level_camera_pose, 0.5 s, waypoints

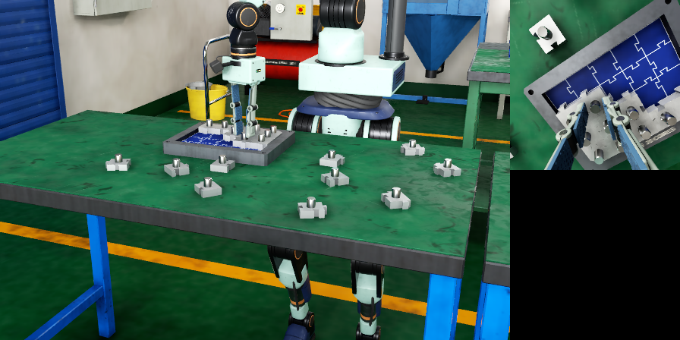R -30 414 1512, 0 100 -1, -77 0 63, 28. Base. Camera 480, 0 33 94, 100 0 0
R493604628500600499423500563028 B500500500

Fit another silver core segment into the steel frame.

R514598614500600500411500546037
